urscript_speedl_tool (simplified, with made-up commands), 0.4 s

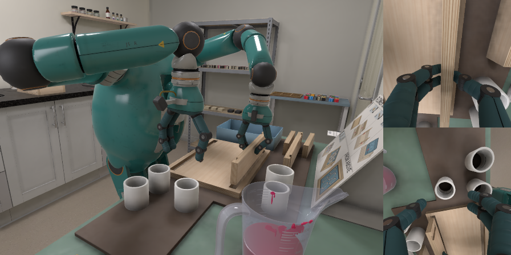R -12 204 510, -1 100 1, -78 -1 62, 71, tips 0 -45 145, 12 43 146, -12 43 146. L 203 278 716, -3 100 2, 86 3 -50, 11, tips 0 15 144, 12 -13 146, -12 -13 146. Base. Camera 1214, 1 28 96, 100 -3 0

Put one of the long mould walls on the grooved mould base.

right: speedl(in_tool([0.000, 0.000, 0.000, 0.00, 0.00, 0.00]), a=5)
right: rq_move(111)
right: set_thumb([0.000, 0.000, 0.000])
right: set_index([0.000, 0.000, 0.000])
right: set_middle([0.000, 0.000, 0.000])
left: speedl(in_tool([0.002, 0.000, 0.005, 0.01, 0.06, 0.00]), a=5)
left: rq_move(254)
left: set_thumb([0.000, 0.000, 0.000])
left: set_index([0.000, 0.000, 0.000])
left: set_middle([0.000, 0.000, 0.000])
set_base([0.000, 0.000, 0.000])
